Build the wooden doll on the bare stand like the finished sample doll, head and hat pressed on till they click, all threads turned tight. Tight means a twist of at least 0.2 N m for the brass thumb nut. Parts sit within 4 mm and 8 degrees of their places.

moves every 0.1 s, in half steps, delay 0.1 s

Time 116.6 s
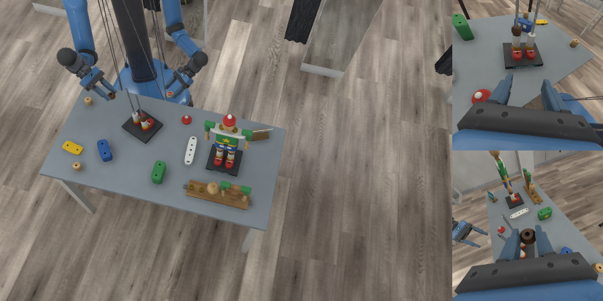C564 R397826475572556459451499413033e347856549 L448880516433556451441500581060e450866613

R547466549
R544482538
R533502526
R521518517
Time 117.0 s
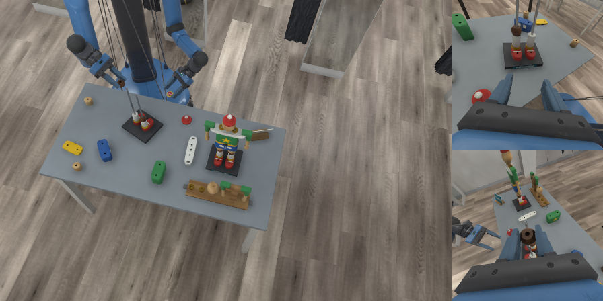C564 R407820485572556459451500413033e354855550 L448880516433556451441500581060e450866613

R510526509
R502526502
R500518500
hold
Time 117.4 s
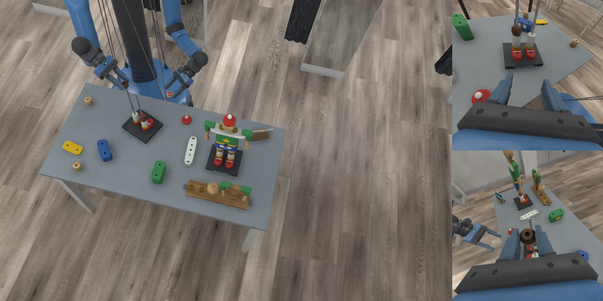C564 R408825486573555459451500413033e353858555 L448880516433556451441500581060e450866613

hold
hold
R500500498502500500500
R502500496
hold
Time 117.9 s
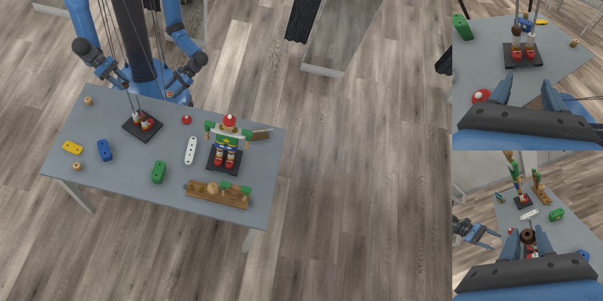C564 R409825486573556460451500413033e353858554 L448880516433556451441500581060e450866613

hold
R500502500
R500508500
R500510500
R500510500
